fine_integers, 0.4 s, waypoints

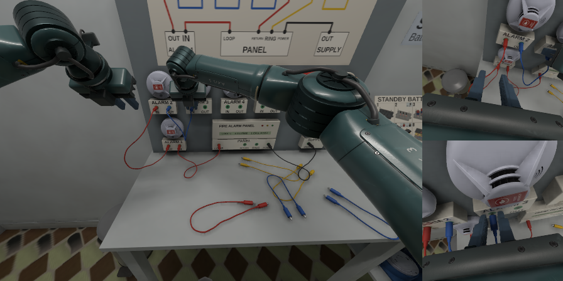R 665 52 251, 69 0 -72, -1 -100 -1, 20. L 534 218 298, 70 0 -71, 0 -100 0, 28. Base. Head -2 31. Camera 119 -3 427, 85 -3 -52, -3 -100 0
66472,5183,25068,-29097,139,-11740,2042,53447,21842,29828,-29053,26,-11909,2766,0,0,0,-344,5463

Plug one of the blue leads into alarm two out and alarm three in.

66074,5115,25120,-29046,128,-11827,2040,53419,21853,29839,-29051,22,-11912,2766,-28,-5,-2,-344,5462
